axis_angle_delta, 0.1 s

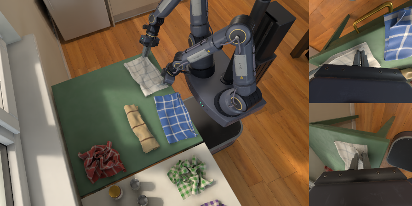R 340 -352 828, 49 24 -84, -86 -4 -51, 13. L 330 -129 821, 31 -21 -93, 57 82 0, 2. Base. Camera 651 490 1867, -19 -44 -88, -90 44 -3

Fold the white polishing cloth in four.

right position: 0.0 0.0 0.0; gripper: 2.4
left position: 0.0 0.0 0.0; rotation: 0.83 -0.18 -0.53 0.2; gripper: 3.2
